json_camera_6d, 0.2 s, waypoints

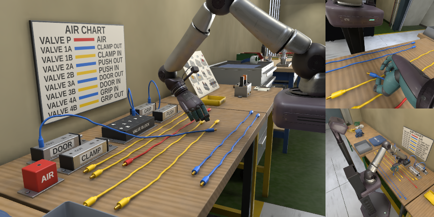R 162 47 1126, 46 82 35, 32 22 -92, 14, tips 17 26 106, 17 68 108, 7 43 74, -10 40 66, -22 39 59. Base. Camera 366, -2 -97 -24
{"arm": {"position": [0.162, 0.047, 1.126], "rotation": [0.831, -0.534, 0.158, 0.317, 0.220, -0.923], "gripper": 0.014, "thumb": [0.017, 0.026, 0.106], "index": [0.017, 0.068, 0.108], "middle": [0.007, 0.043, 0.074], "ring": [-0.010, 0.040, 0.066], "little": [-0.022, 0.039, 0.059]}, "base": [0.000, 0.000, 0.000]}

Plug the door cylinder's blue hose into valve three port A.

{"arm": {"position": [0.165, 0.048, 1.128], "rotation": [0.821, -0.550, 0.155, 0.324, 0.225, -0.919], "gripper": 0.015, "thumb": [0.017, 0.026, 0.107], "index": [0.017, 0.068, 0.108], "middle": [0.007, 0.044, 0.073], "ring": [-0.010, 0.040, 0.066], "little": [-0.021, 0.039, 0.059]}, "base": [0.000, 0.000, 0.000]}
